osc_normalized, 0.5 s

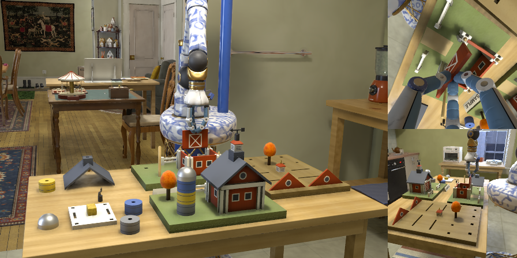R 367 35 157, 1 -1 -100, 92 40 1, 4, tips 0 -11 148, 7 6 147, -8 6 148. Base. Camera 1931 75 488, -98 -3 -21, -3 100 2

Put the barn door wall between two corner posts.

[-0.004, 0.002, -0.052, -0.006, -0.002, 0.008, 0.97, 0.000, 0.000, 0.000, 0.000, 0.000, 0.000, 0.000, 0.000, 0.000, 0.000, 0.000, 0.000]
